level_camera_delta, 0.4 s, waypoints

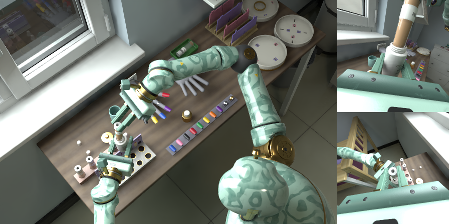R -195 1133 583, -66 57 -48, -57 3 82, 22. L -196 1259 593, 22 5 97, 98 -1 -22, 41. Base. Camera 2164, -3 88 48, 100 4 0

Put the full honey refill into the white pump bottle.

R499513495506500498495 L500500500500500500490 B500500500
